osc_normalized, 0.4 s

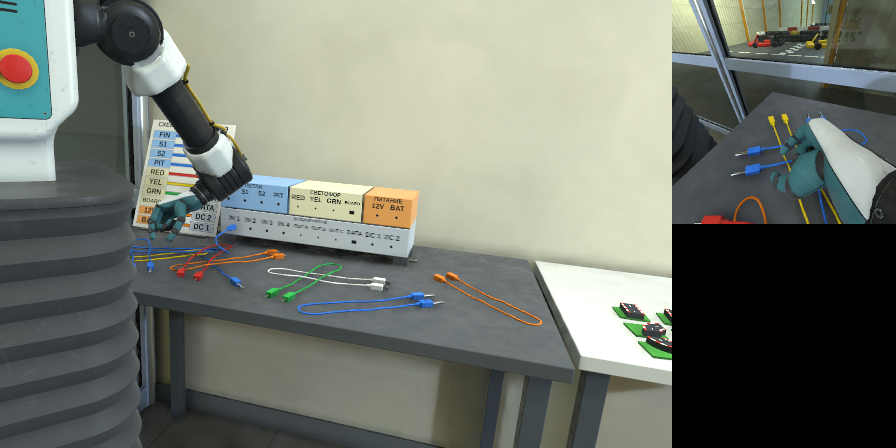R 381 -330 69, -46 42 -78, 67 74 1, 16, tips 15 25 124, 15 69 126, 7 43 74, -10 41 66, -21 39 60. Base. Camera -817 -22 395, 80 -56 -23, -57 -82 6

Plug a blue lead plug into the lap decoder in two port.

[-0.070, 0.081, -0.041, -0.007, -0.008, 0.301, 0.67, 0.000, 0.000, 0.000, 0.000, 0.000, 0.000, 0.000, 0.000, 0.000, 0.000, 0.000, 0.000, 0.000, 0.000, 0.000, 0.000, 0.000, 0.000]
